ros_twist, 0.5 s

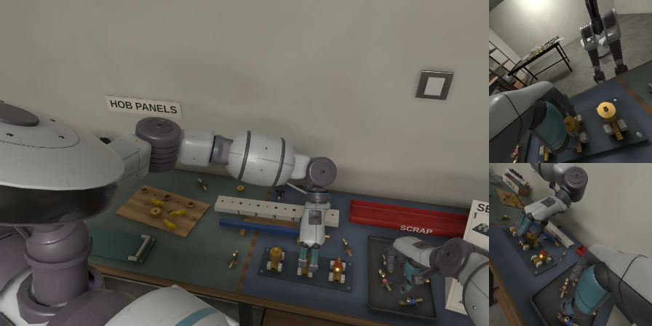R 689 -323 98, 3 12 -99, 70 70 11, 28, tips 21 24 153, 22 91 155, 9 54 93. L 652 -83 60, 1 3 -100, 86 50 3, 34, tips 22 -31 153, 35 -84 155, 9 -87 155. Base. Camera -62 -386 954, 66 47 -59, 56 -82 -3

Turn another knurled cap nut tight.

right_twist: {linear: {x: 0.000, y: 0.000, z: 0.000}, angular: {x: 0.00, y: 0.00, z: 0.00}}
right_gripper: {position: 0.027}
right_thumb: {thumb_x: 0.000, thumb_y: 0.000, thumb_z: 0.000}
right_index: {index_x: 0.000, index_y: 0.000, index_z: 0.000}
right_middle: {middle_x: 0.000, middle_y: 0.000, middle_z: 0.000}
left_twist: {linear: {x: -0.004, y: 0.000, z: 0.001}, angular: {x: -0.02, y: -0.02, z: 1.72}}
left_gripper: {position: 0.038}
left_thumb: {thumb_x: 0.000, thumb_y: 0.000, thumb_z: 0.000}
left_index: {index_x: 0.000, index_y: -0.005, index_z: 0.000}
left_middle: {middle_x: 0.000, middle_y: 0.002, middle_z: 0.000}
cmd_vel: {linear: {x: 0.000, y: 0.000}, angular: {z: 0.000}}
